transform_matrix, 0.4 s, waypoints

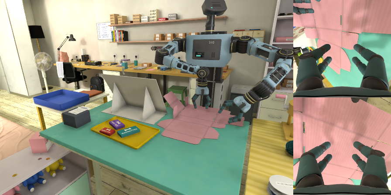R 356 50 51, 0 1 -100, -34 94 1, 53, tips 19 -35 131, 19 35 131, -19 35 131, -19 -35 132. L 501 221 77, 0 -66 -75, 0 75 -66, 54, tips 19 35 131, 19 -35 131, -19 -36 131, -19 35 131. Base. Camera 1484 315 493, -81 -49 -32, -51 86 -3
right matrix: -0.940 -0.340 -0.001 0.356 -0.340 0.940 0.006 0.050 -0.001 0.006 -1.000 0.051; gripper: 0.053; thumb: 0.019 -0.035 0.131; index: 0.019 0.035 0.131; middle: -0.019 0.035 0.131; ring: -0.019 -0.035 0.132
left matrix: -1.000 -0.002 -0.004 0.501 0.001 0.750 -0.661 0.221 0.004 -0.661 -0.750 0.077; gripper: 0.054; thumb: 0.019 0.035 0.131; index: 0.019 -0.035 0.131; middle: -0.019 -0.036 0.131; ring: -0.019 0.035 0.131
base: 0.000 0.000 0.000

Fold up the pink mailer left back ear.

right matrix: -0.940 -0.340 0.010 0.356 -0.340 0.940 0.003 0.051 -0.011 -0.001 -1.000 0.012; gripper: 0.054; ring: -0.019 -0.036 0.131
left matrix: -1.000 -0.003 -0.003 0.502 0.000 0.751 -0.661 0.217 0.004 -0.661 -0.751 0.039; index: 0.019 -0.036 0.131; ring: -0.019 0.035 0.130
